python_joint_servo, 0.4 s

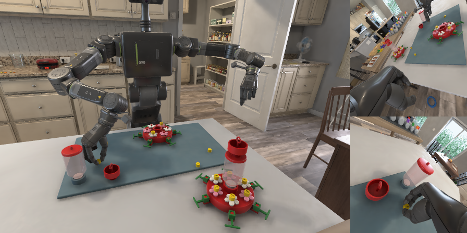R joints 61 38 -77 86 32 -96 111, 532 -287 37, 0 0 -100, 45 -89 0, 8, tips 16 34 125, 24 56 126, 6 56 125, -10 40 61, -21 40 55. L joints 36 85 -41 100 108 -55 -40, 413 413 164, 0 -1 -100, -70 71 -1, 16, tips 15 -25 125, 15 -69 125, 6 -43 74, -10 -41 65, -22 -39 60. Torso joints 329. Base. Camera 1160 -194 462, -87 29 -39, 31 95 2
right.servo_j([1.068, 0.659, -1.342, 1.504, 0.567, -1.674, 1.933])
right.gripper.move(0.008)
right.move_thumb(0.016, 0.034, 0.125)
right.move_index(0.024, 0.056, 0.126)
right.move_middle(0.006, 0.056, 0.125)
right.move_ring(-0.010, 0.040, 0.061)
right.move_little(-0.021, 0.040, 0.055)
left.servo_j([0.634, 1.486, -0.709, 1.749, 1.893, -0.962, -0.703])
left.gripper.move(0.016)
left.move_thumb(0.015, -0.025, 0.125)
left.move_index(0.015, -0.069, 0.125)
left.move_middle(0.006, -0.043, 0.074)
left.move_ring(-0.010, -0.041, 0.065)
left.move_little(-0.022, -0.039, 0.060)
torso.move(0.329)
base.move(0.000, 0.000, 0.000)

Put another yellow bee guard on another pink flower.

right.servo_j([1.075, 0.685, -1.378, 1.819, 0.549, -1.760, 1.908])
right.gripper.move(0.000)
right.move_thumb(0.015, 0.043, 0.122)
right.move_index(0.023, 0.051, 0.124)
right.move_middle(0.006, 0.053, 0.124)
right.move_ring(-0.010, 0.041, 0.058)
right.move_little(-0.021, 0.041, 0.052)
left.servo_j([0.634, 1.486, -0.709, 1.748, 1.893, -0.962, -0.704])
left.move_index(0.014, -0.069, 0.125)
left.move_middle(0.006, -0.044, 0.074)
left.move_ring(-0.010, -0.041, 0.066)
left.move_little(-0.021, -0.039, 0.059)
